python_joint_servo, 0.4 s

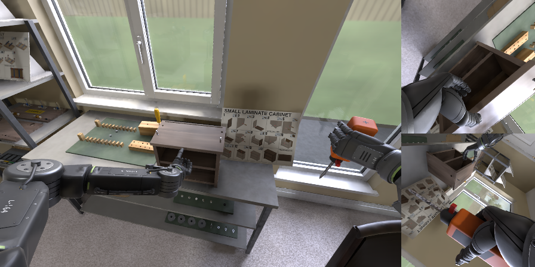R joints 79 85 -79 132 24 -26 -18, 537 -270 1207, 95 -25 -19, 24 97 -4, 39, tips 5 2 106, 17 61 109, 3 45 101, -10 45 98, -27 63 93. L joints 67 48 -98 111 3 -64 -85, 594 189 989, 100 2 9, -9 0 100, 46, tips 13 -10 104, 17 -69 106, 3 -69 105, -11 -69 102, -23 -70 92. Torso joints 800. Base. Head 12 38. Camera 139 17 1483, 77 16 -62, 21 -98 0
right.servo_j([1.374, 1.483, -1.371, 2.308, 0.420, -0.458, -0.316])
right.gripper.move(0.039)
right.move_thumb(0.005, 0.002, 0.106)
right.move_index(0.017, 0.061, 0.109)
right.move_middle(0.003, 0.045, 0.101)
right.move_ring(-0.010, 0.045, 0.098)
right.move_little(-0.027, 0.063, 0.093)
left.servo_j([1.169, 0.831, -1.704, 1.931, 0.058, -1.111, -1.492])
left.gripper.move(0.046)
left.move_thumb(0.013, -0.010, 0.104)
left.move_index(0.017, -0.069, 0.106)
left.move_middle(0.003, -0.069, 0.105)
left.move_ring(-0.011, -0.069, 0.102)
left.move_little(-0.023, -0.070, 0.092)
torso.move(0.800)
base.move(0.000, 0.000, 0.000)
head.move(0.209, 0.663)

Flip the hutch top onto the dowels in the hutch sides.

right.servo_j([1.376, 1.483, -1.371, 2.309, 0.427, -0.460, -0.321])
right.gripper.move(0.024)
right.move_thumb(0.003, 0.021, 0.107)
right.move_index(0.016, 0.042, 0.106)
right.move_middle(0.004, 0.034, 0.094)
right.move_ring(-0.009, 0.035, 0.093)
right.move_little(-0.027, 0.062, 0.093)
left.servo_j([1.179, 0.813, -1.697, 1.884, 0.080, -1.081, -1.507])
left.gripper.move(0.041)
left.move_thumb(0.013, -0.013, 0.104)
left.move_index(0.017, -0.067, 0.106)
left.move_middle(0.003, -0.067, 0.105)
left.move_ring(-0.011, -0.067, 0.102)
left.move_little(-0.023, -0.068, 0.092)
